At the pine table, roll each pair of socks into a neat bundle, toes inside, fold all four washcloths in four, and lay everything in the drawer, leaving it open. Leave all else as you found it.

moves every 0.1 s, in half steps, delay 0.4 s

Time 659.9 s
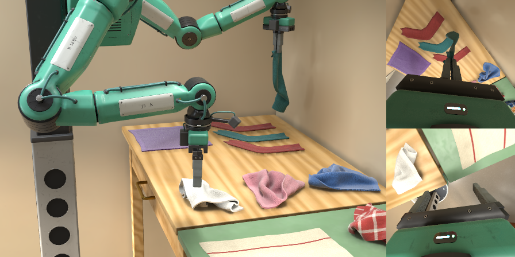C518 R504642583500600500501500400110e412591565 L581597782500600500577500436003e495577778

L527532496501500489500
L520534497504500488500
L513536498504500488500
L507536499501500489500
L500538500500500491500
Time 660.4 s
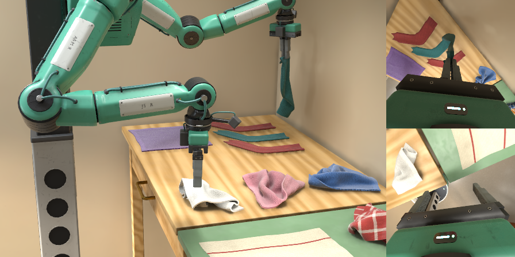C518 R504642583500600500501500400110e412591565 L591604781508600502577495436003e497576775

L494540499
L485534499
L477524497501500498500
L463516496
L453512495
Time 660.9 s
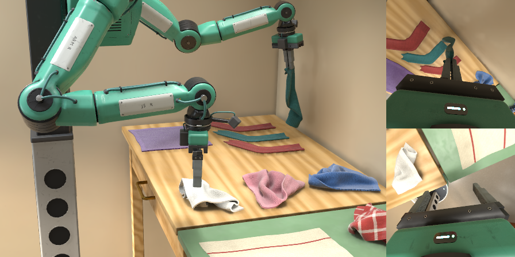C518 R504642583500600500501500400110e412591565 L593614780516599504576491436003e493582774

L450512496
L454512496
L457516495498500499500
L462522495496500498500
L463526496497500496500
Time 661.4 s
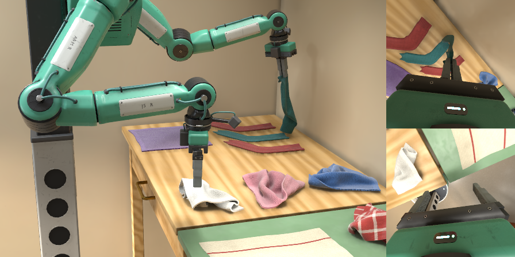C518 R504642583500600500501500400110e412591565 L585620779517598505576490435003e484591775

L463528496497500496500e461524509
L465530497497500496500
L470530497
L480520499498500499500
hold
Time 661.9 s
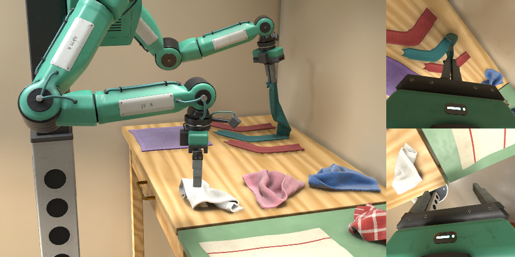C518 R504642583500600500501500400110e413591565 L575626778519598504576488436003e473599776

hold
hold
hold
hold
hold
